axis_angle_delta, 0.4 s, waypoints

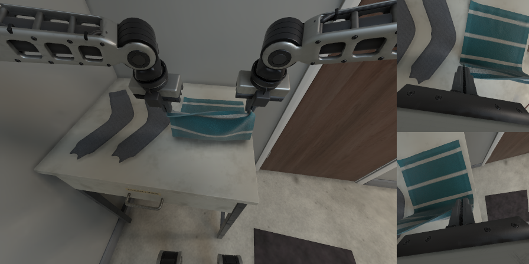R 486 -130 287, 34 -3 -94, -9 -100 0, 4. L 470 114 288, 34 -3 -94, -9 -100 0, 2. Base. Head 3 49. Camera 118 4 587, 66 3 -75, 5 -100 0

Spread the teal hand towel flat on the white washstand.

right position: -6.1 0.6 -7.4; rotation: 0.08 1.00 -0.04 5.9; gripper: 0.0
left position: -6.3 0.6 -7.4; rotation: 0.09 1.00 0.00 5.8; gripper: 0.0
base: 0.0 0.0 0.0
